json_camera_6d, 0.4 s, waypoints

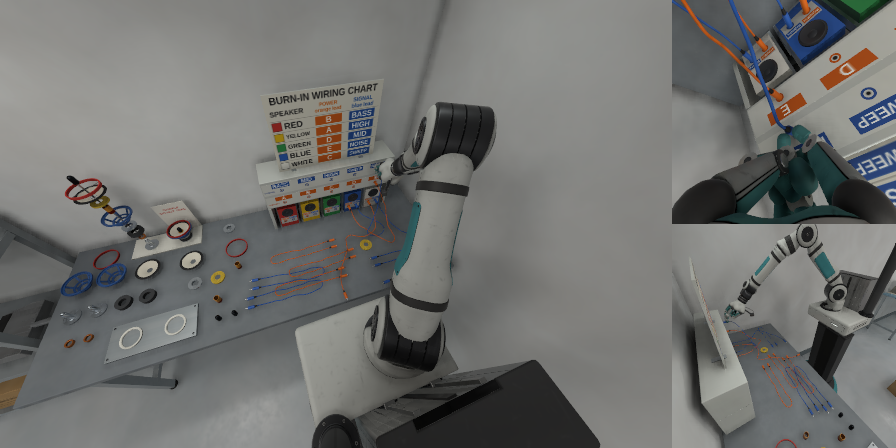R 203 -214 1002, -21 -2 98, -22 -97 -6, 32, tips 0 36 64, -15 13 84, 11 15 147, -11 15 146, 15 3 79. Base. Camera 919, 0 -61 -80
{"arm": {"position": [0.203, -0.214, 1.002], "rotation": [-0.952, 0.232, -0.198, -0.224, -0.973, -0.064], "gripper": 0.032, "thumb": [0.000, 0.036, 0.064], "index": [-0.015, 0.013, 0.084], "middle": [0.011, 0.015, 0.147], "ring": [-0.011, 0.015, 0.146], "little": [0.015, 0.003, 0.079]}, "base": [0.000, 0.000, 0.000]}

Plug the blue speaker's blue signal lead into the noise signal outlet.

{"arm": {"position": [0.207, -0.202, 1.002], "rotation": [-0.953, 0.241, -0.185, -0.228, -0.970, -0.088], "gripper": 0.030, "thumb": [0.000, 0.033, 0.091], "index": [0.006, -0.002, 0.024], "middle": [0.011, 0.015, 0.147], "ring": [-0.010, 0.014, 0.146], "little": [-0.005, 0.005, 0.020]}, "base": [0.000, 0.000, 0.000]}
